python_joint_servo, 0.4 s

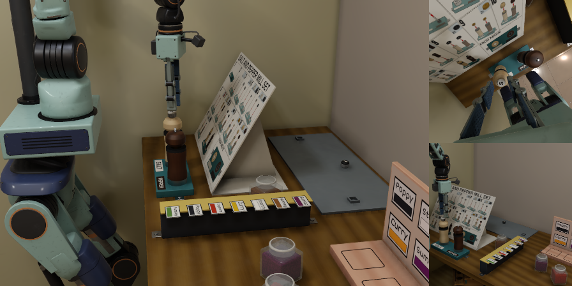R joints 103 11 116 139 -14 47 40, 308 40 211, 0 -1 -100, -28 -96 1, 38. Torso joints 375. Base. Camera 235 -1287 599, 13 92 -36, 99 -14 -1
arm.servo_j([1.794, 0.187, 2.030, 2.422, -0.249, 0.819, 0.702])
arm.gripper.move(0.038)
torso.move(0.375)
base.move(0.000, 0.000, 0.000)

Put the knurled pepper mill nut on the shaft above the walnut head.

arm.servo_j([1.702, -0.014, 1.810, 2.152, -0.030, 0.940, 0.416])
